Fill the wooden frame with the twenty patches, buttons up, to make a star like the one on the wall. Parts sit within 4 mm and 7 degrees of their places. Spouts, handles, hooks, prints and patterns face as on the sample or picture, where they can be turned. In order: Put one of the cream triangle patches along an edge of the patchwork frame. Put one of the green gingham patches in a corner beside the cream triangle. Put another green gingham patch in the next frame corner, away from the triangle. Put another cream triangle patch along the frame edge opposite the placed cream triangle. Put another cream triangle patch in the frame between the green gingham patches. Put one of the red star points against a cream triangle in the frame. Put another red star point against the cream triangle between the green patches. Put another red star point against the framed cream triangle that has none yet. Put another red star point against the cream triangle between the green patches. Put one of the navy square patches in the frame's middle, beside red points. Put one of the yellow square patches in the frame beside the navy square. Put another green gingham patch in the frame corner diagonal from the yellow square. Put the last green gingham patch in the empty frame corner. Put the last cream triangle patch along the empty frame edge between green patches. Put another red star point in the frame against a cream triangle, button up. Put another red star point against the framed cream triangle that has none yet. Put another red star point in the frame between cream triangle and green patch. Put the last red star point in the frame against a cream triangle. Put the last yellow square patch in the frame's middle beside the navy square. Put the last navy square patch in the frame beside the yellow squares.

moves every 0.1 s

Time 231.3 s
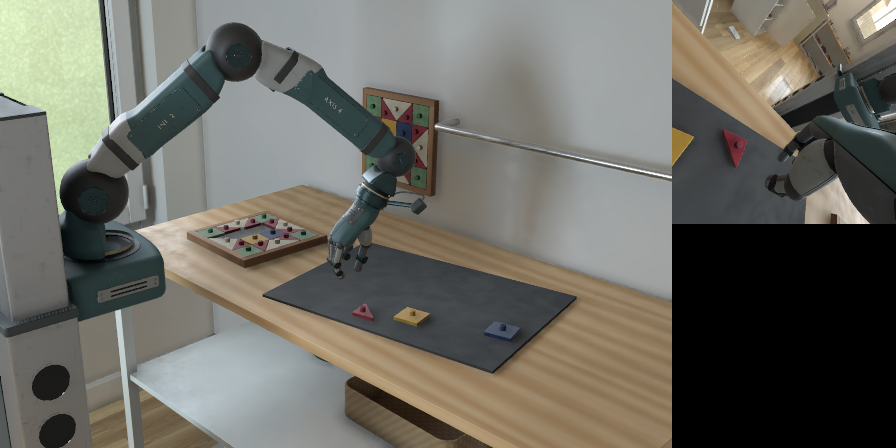C520 R506659618500597523414512450012t516527624i515567625m507543574e456554607

R513505477488521505500
R510506482492514504500
R507507488496508502500
R504507493498504500500
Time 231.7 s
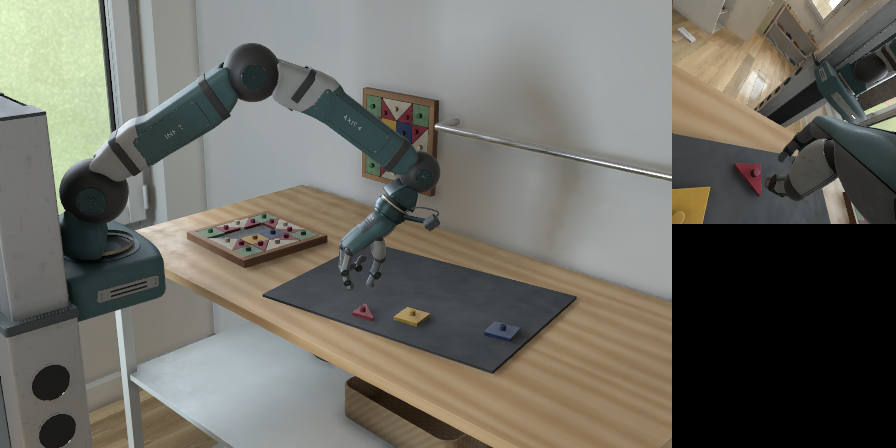C520 R510662609498599511405501470012t516527624i515567625m507543574e463562604

R502504497499502500500
hold
hold
hold
hold
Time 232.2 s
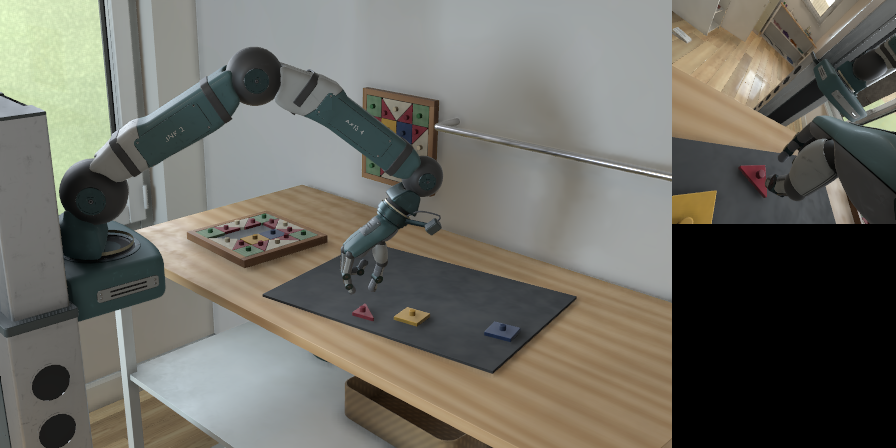C520 R510663608498599510404501472012t516527624i515567625m507543574e464563603

R499508500
R499516500
R499519500
R499517500t499505500i500496500
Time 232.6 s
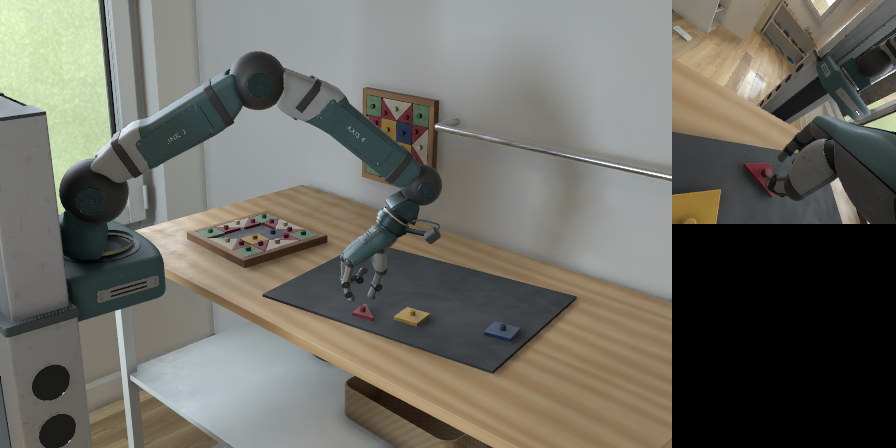C520 R510668608498599510404501472012t516527624i515567625m507543574e465565604

R499513500
R500509500t500505500i500496500
R500505500t500505500i500496500
Rt500505500i500496500
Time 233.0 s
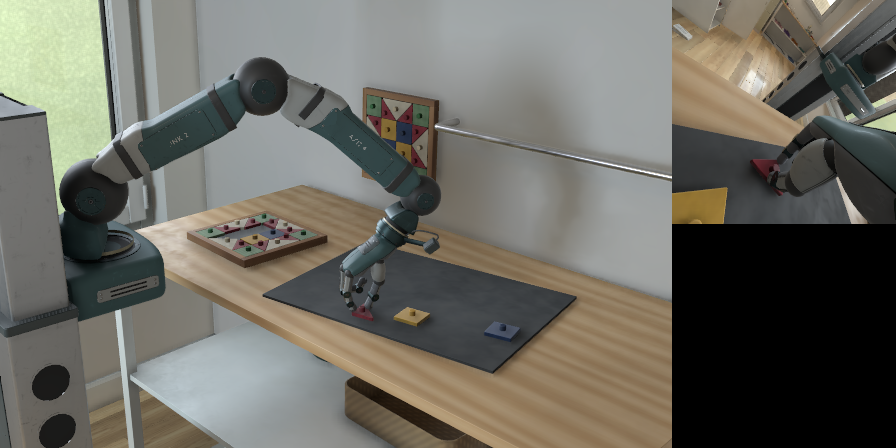C520 R510672608498599510404501472004t515533625i515562625m507543574e466567604

Rt499500500i501495500
Rt500499500i501494500
Ri500495500
Ri500494500
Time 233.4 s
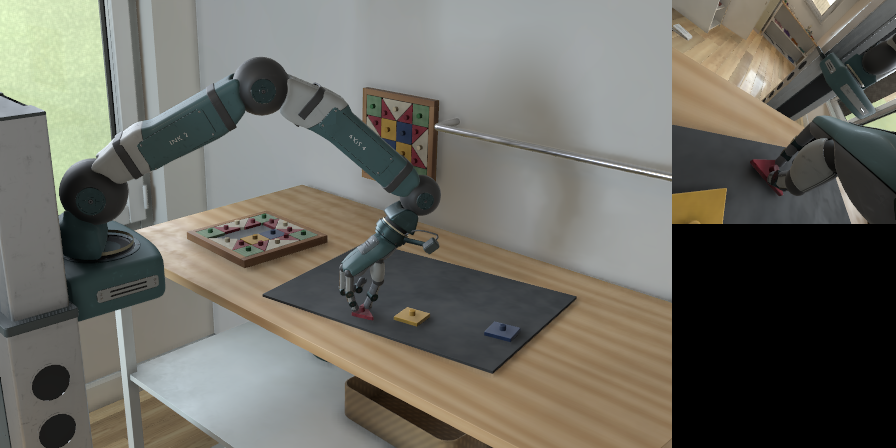C520 R510672608498599510404501472002t515533625i516557626m507543574e466567604

Ri501494500
Rt501505498i501496498
R501500500t501506499i501496498m500500498
R501494501t500506498i500498498m500500497
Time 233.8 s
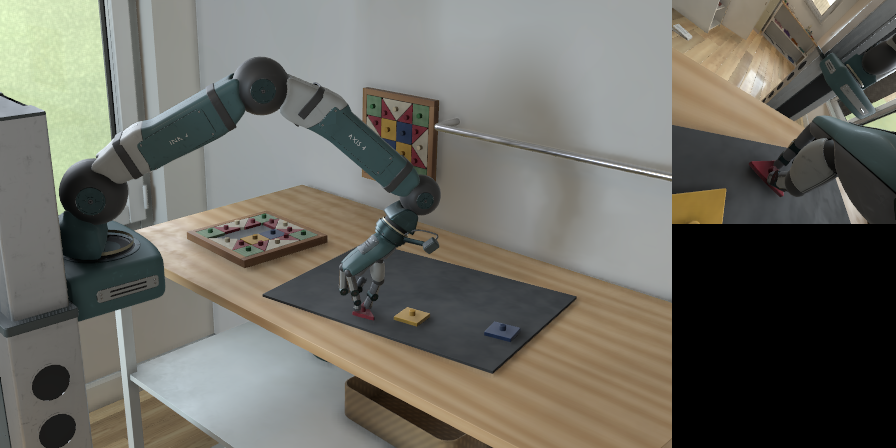C520 R510672608498599510404501472000t515533625i517552626m507543574e466567604

R499487503501498499500t500506499i500500499m500500497
R494481512504492498500i500501499m500500497
R490479521508485497500i500501499
R487482528513477495500
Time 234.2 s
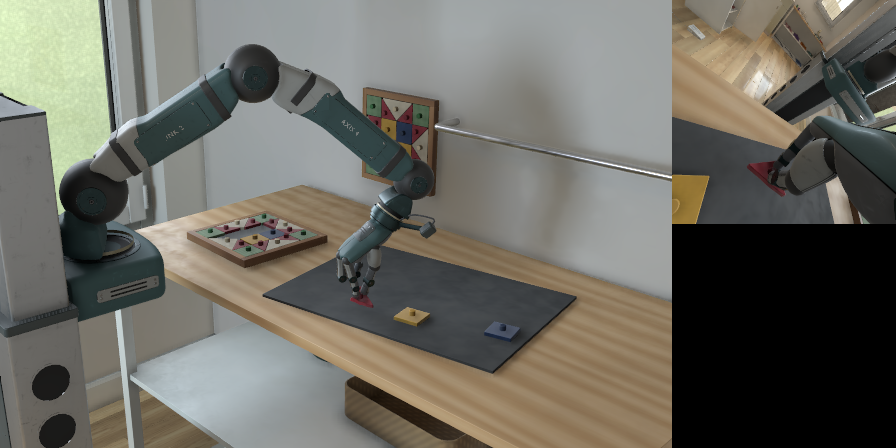C520 R508665613499599515408505461000t515533625i517551625m507543570e462561606

R485487530516471494500i500501499m500501498
R484491530517468494500
R484493530517467494500
R485494529516466493500
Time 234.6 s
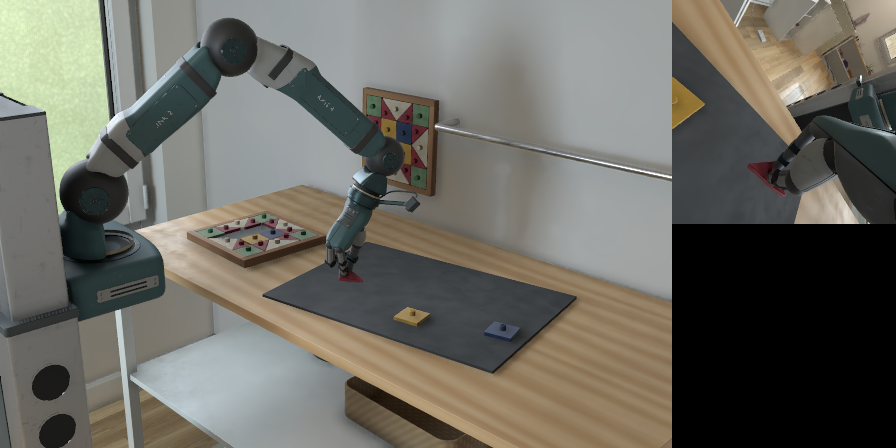C520 R502661627496593537434525429000t515533625i517551625m507544568e452550610

R484495529515466493500
R484496529514465493500
R485497529513464493500
R485498529513464493500
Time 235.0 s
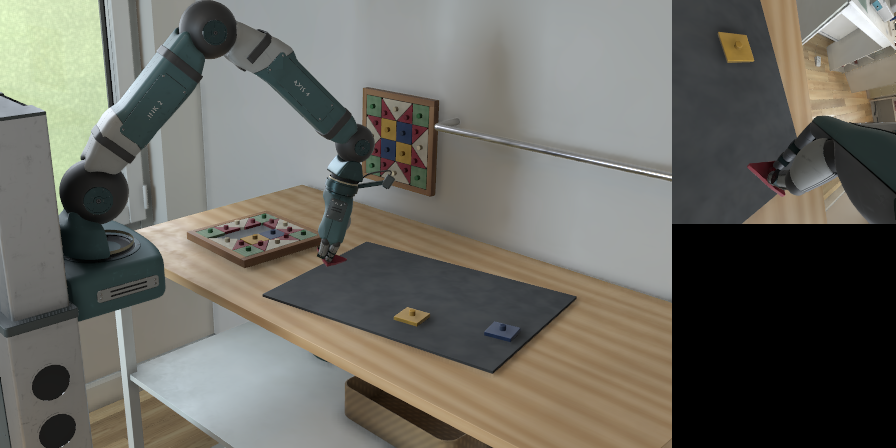C520 R494659640482585550478547414000t515533625i517551625m507544568e443544613

R484498529512463493500
R483498529511462493500
R483498530510462493500
R482498530509462492500
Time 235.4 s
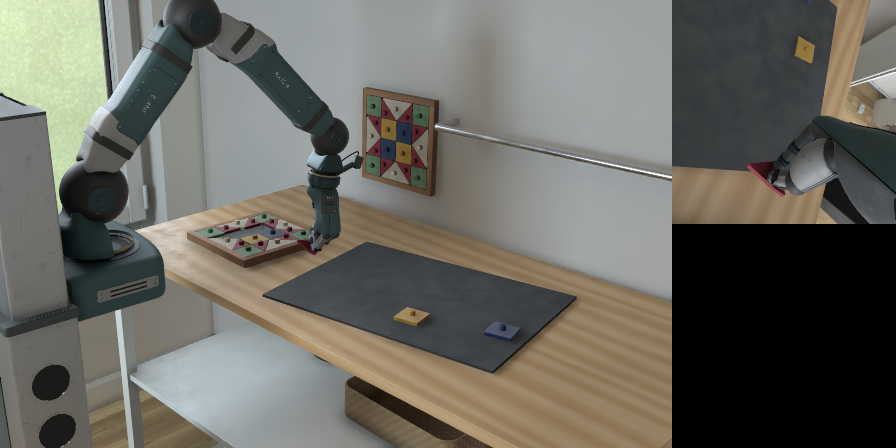C520 R487658653463579548529559425000t515533625i517551625m507544568e436540616

R482498530508461492500
R481499530507461491500
R480499531507461491500
R478499532506460490500
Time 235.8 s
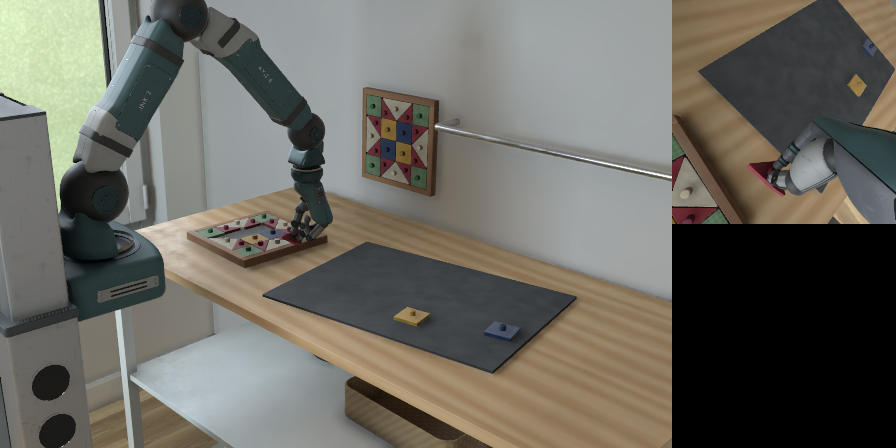C520 R478657665450580532570559460000t515533625i517551625m507544568e430538619

R477498531505460490500
R476499531505460489500
R474499532505460488500
R473499532504460488500
